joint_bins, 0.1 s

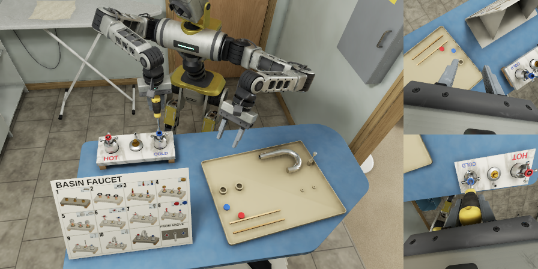R joints 122 6 -104 76 -57 89 31, 440 24 285, 1 0 -100, 57 -82 0, 31. L joints 106 67 -82 102 -90 84 22, 498 319 297, 46 -11 -88, -24 -97 0, 50. Torso joints 432. Base. Camera 1108 427 1040, -61 -20 -76, -36 93 5

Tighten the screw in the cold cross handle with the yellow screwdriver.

133 126 122 126 135 125 164 50 129 127 128 127 128 129 128 117 126 128 128 128
